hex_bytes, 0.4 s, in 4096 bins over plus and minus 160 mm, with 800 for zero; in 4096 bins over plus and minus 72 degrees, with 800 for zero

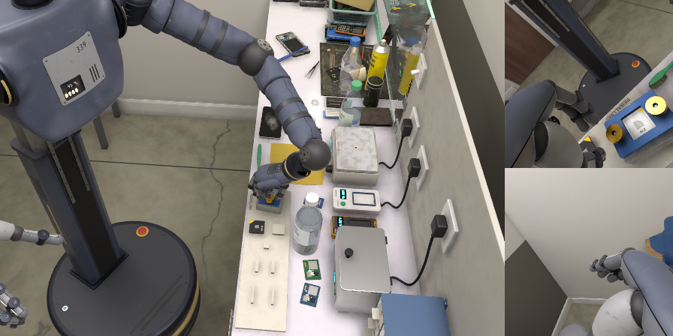R -290 597 350, 83 54 -13, -13 -3 -99, 96, tips 15 -12 123, 21 106 124, 4 106 125, -13 107 122, -28 104 102. L 50 1007 829, 0 100 0, 96 0 -28, 27, tips 14 -26 124, 24 -68 125, 6 -68 125, -10 -41 65, -22 -39 59. Base. Camera 1097, 0 74 68, 100 -1 0

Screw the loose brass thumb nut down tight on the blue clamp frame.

80080080080080080000080080080080080080080080080080080080080080080081D7F480A7FF7F84B3B90800800800800800800800800800800800800800800800800800800
